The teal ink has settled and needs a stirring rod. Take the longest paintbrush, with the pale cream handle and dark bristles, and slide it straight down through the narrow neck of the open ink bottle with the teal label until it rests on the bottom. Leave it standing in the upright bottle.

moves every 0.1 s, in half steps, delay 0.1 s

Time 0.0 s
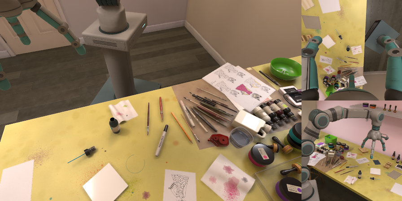C550 R428559340500600500530500595185t500394679i591553679m409553679e445487446

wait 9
R502500500t500501500i499500500m501500500
R517506506t500512500i490494500m510494500
R535514512
R553522516500502500500t500511499i491495499m509495499
R566528521500504500500t500507499i491495499m509495499
R578532524498504500500t500506500i490495500m509495500
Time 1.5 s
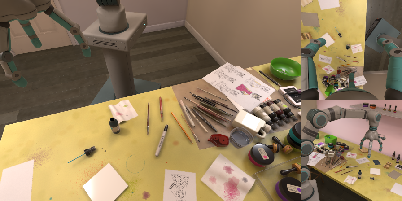C550 R435562342500600500531500595167t500406679i581547679m419547679e447486449

R586536527498506500500t500506500i490494500m510494500
R587538530500508500500t500506500i489494500m511494500
R587538530500508500500t500507500i490494500m510494500
R586540527498508500500t500507500i490494500m510494500
R586540527498508500500t500508500i490494500m510494500
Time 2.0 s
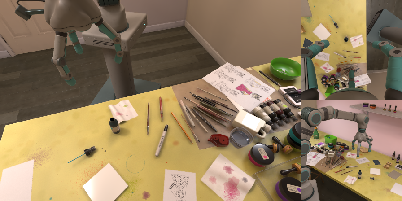C550 R458573350499600499537501593138t500417679i566538679m434538679e452484456

R586542527500508498500t500509500i490494500m510494500
R586544527500508498500t500509500i490494500m510494500
R584544527498508500500t500509500i490494500m510494500
R584544527498508500500t500509500i490494500m510494500
R584546527498508498500t500511500i490494500m510494500
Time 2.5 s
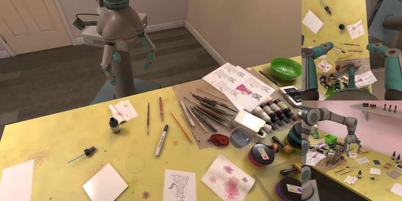C550 R481584357498600498544503590107t500430679i552530679m448530679e457484459

R584546527498508498500t500512500i490494498m510494498
R582550527500508500500t500512500i490494493m511494493
R580552527500508500500t500512500i490494489m510494489
R580552525498508498500t500512499i488493484m512493484
R578554524498506498500t500512493i490494488m510494488
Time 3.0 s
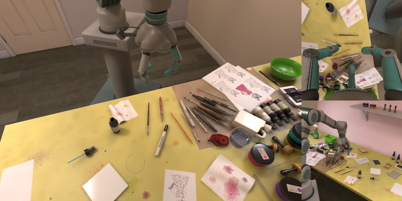C550 R504598365497600497551504586071t500447679i536521673m464520673e465487457

R576558524500506500500t500512488i491495493m509495493
R576558524498508500500t500511486i492495498m508495498
R574564524498508498500t500512488i490494499m510494499
R568568523498506498500t500510493i495497500m505497500
R564572521500506498500t500508497i495497500m505498500
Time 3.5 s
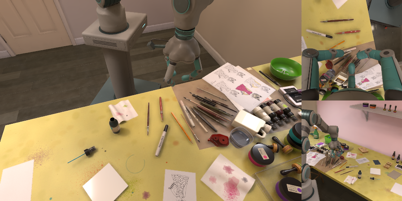C550 R525614372496600496557505582036t500466664i522512661m478512661e476492453

R558574518500504498500t500505499m502499500
R547576515t500504500m502499500
R537570512t500507500
R525562507t500505500
R514554503t500502500
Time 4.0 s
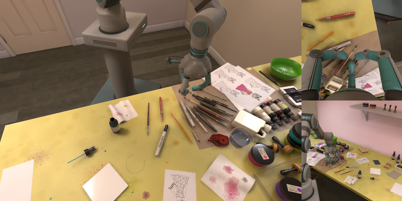C550 R540634377496600496560505580022t500476661i517509661m483510661e489502448

R506542503t500501499i496498498m504498498
R504530500t500502500i500500499m501500500
R502516500i501500500
Ri502501501m498501501
hold
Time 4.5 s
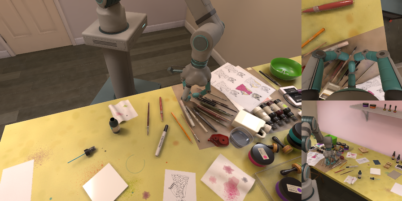C550 R542645377497600496560505580017t500481661i516509660m485509660e493507445

Rm499500500
R500500500
R502504500
R502508502500502500500
R502510502
R502510502
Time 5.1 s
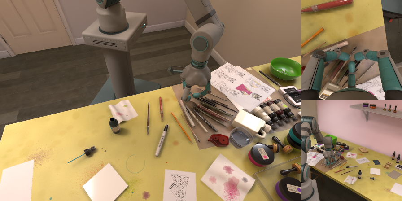C550 R543646377497600496560505580018t500481661i517509661m484510661e493507445

R502510502
R502512500
R502512500
R500512500500502500500
R500510500
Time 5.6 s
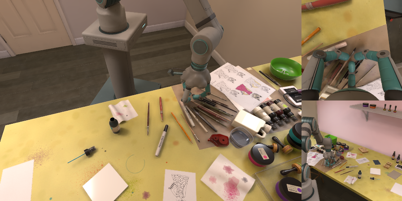C550 R543649378497600496560505580018t500481661i517509661m484509661e494509445

R500510500
R500508500
R500508500
R500506500
R500506500
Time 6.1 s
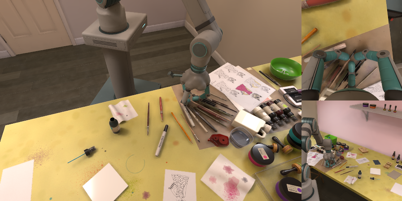C550 R543652378497600496561505579018t500481661i517509661m484509661e495511444

R500506500
R500508500
R500500500
hold
Ri500501501
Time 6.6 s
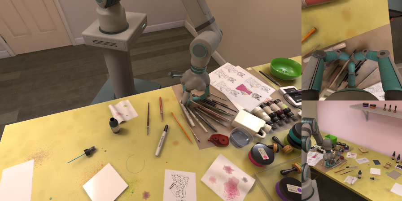C550 R543652378497600496561505579018t500481661i517509661m484509660e495511444

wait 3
Rt500505500i496498500m504498501
hold
Rt500505500i496498500m504498500
Rt500505500i496498500m504497500
R498500502t500505500i496498500m504497500
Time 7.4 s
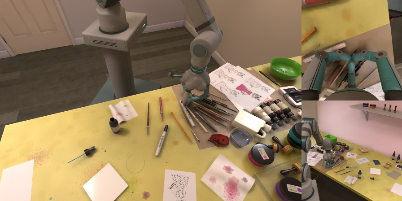C550 R543652378497600496561505579009t500486661i512507661m488507661e495511444

Rt500501500i496497500m504498500
R500502500t500499499i496497499m505497499
Ri495496499m505496499
R500502500t500502499i499498499m501499499
Rt500505498i497498497m503498497
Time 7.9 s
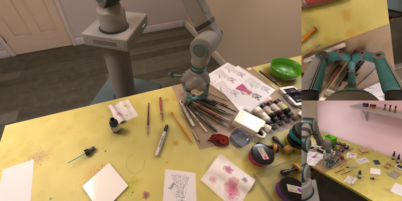C550 R543652378497600496561505579003t500486661i509505662m492505662e495511444

Rt500506497i496498495m504498495
Ri496497496m504497496
hold
Rt500504498
hold
R500500500
R500494500
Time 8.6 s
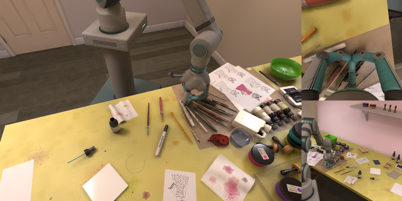C550 R543652378497600496561505579003t500488661i509507661m491506661e495511444

R500486500
R500472500
R498460500
R496440498
R492424495500498502500
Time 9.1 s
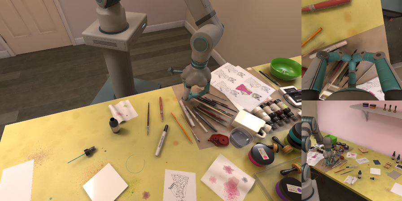C550 R543645378497600496561505579003t500488661i509507661m491506661e493508445

R487410493501494510500
R481406490502490518500
R481414490501486524500
R481426490501484530500
R477438489503482532500
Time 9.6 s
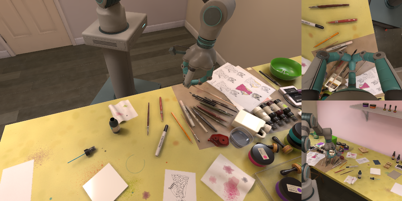C550 R538621376484599495553513584003t500488661i509507661m491506661e488500450

R475440485503482532500
R473444485501482532500
R471446485501482532500
R467448484503482532500
R465450484502482534500
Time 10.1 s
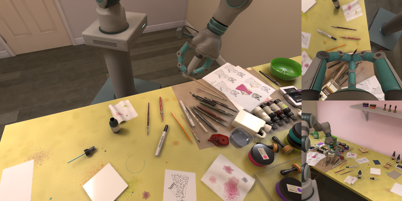C550 R530605371457590491532524592003t500488661i509507662m491506662e491501450

R464452482501480532500
R460456482501480532500
R456458481501482532500
R456460481501482532500
R454462479501482532500
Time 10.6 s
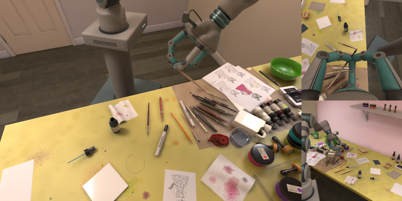C550 R518592366435574482507529596003t500488661i509507662m491506662e493502450

R452464479501482532500
R450468479501482532500
R450470477501482532500
R448472476501482532500
R446474478501482532500
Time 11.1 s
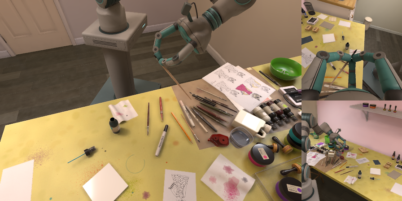C550 R504582359420552471482526595003t500488661i509507662m491506662e491501450

R444476478501482532500
R444480476501482532500
R444482476501482530500
R442484476501482530500
R440486475501480532500
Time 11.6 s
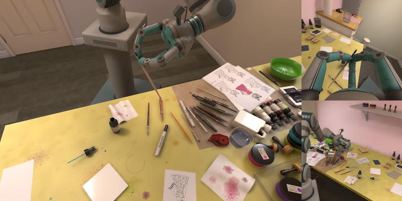C550 R488575352414528457460516590003t500488661i509507662m491506662e486499450

R438492475501480532500
R435492473501482530500
R431494470501482530500
R431498470501486524500
R433504471500490518500
